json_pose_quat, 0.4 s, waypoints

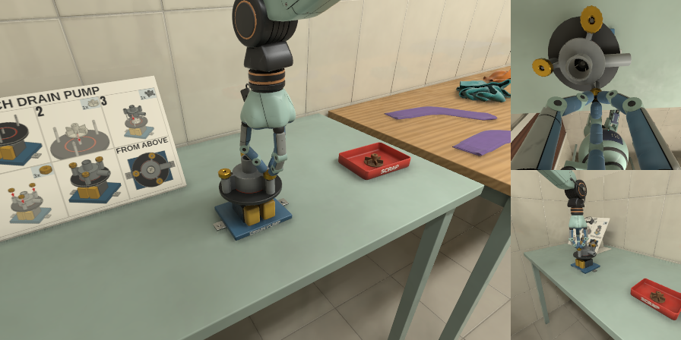R 424 249 148, 0 -1 -100, -18 -98 0, 7, tips 0 -12 147, 10 5 147, -10 6 147. Camera -51 311 422, 86 -6 -51, -10 -99 -5
{"arm": {"position": [0.424, 0.249, 0.148], "rotation": [0.003, 0.996, -0.092, 0.001], "gripper": 0.007, "thumb": [0.000, -0.012, 0.147], "index": [0.010, 0.005, 0.147], "middle": [-0.010, 0.006, 0.147]}}

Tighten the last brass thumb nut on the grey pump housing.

{"arm": {"position": [0.423, 0.249, 0.149], "rotation": [0.006, 0.940, -0.340, 0.001], "gripper": 0.012, "index": [0.012, 0.011, 0.149], "middle": [-0.013, 0.005, 0.148]}}
